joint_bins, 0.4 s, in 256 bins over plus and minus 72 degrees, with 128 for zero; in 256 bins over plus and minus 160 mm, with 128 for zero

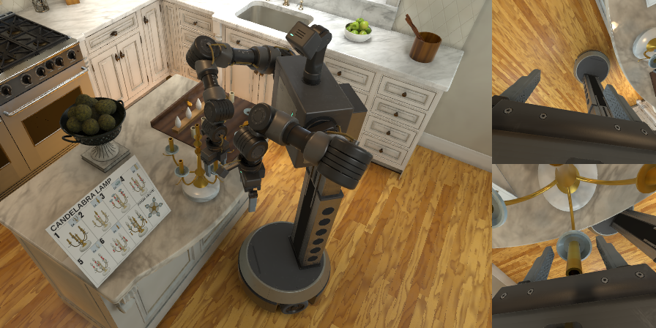R joints 112 -9 -111 104 -61 15 78, 411 48 231, 0 0 -100, -82 -57 0, 74. L joints 159 50 -130 131 -78 41 160, 360 361 441, 0 0 -100, 0 -100 0, 110. Torso joints 919. Base. Camera 554 1068 1341, -17 -67 -73, -98 21 4

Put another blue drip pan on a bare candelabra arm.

137 133 134 129 124 138 126 171 128 128 128 128 128 128 128 255 128 128 128 128
